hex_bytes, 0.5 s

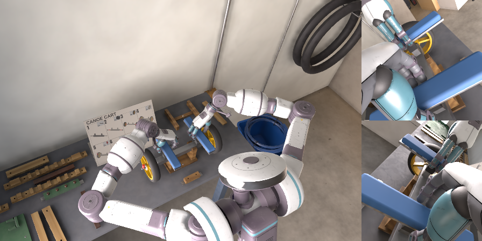R 227 1534 1158, 0 100 -1, -86 -1 -50, 58, tips 21 19 153, 34 97 155, 10 98 155. L 38 1537 1048, -2 100 0, -86 -2 -51, 58, tips 21 -18 153, 34 -96 154, 9 -96 154. Base. Camera 1758, 6 77 63, 100 -8 0

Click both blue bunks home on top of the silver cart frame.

80C8057248008008007D57FB8207FE8017E08008007E680080A80A7188008008007EB8007E380380082980080081C7FE800800800
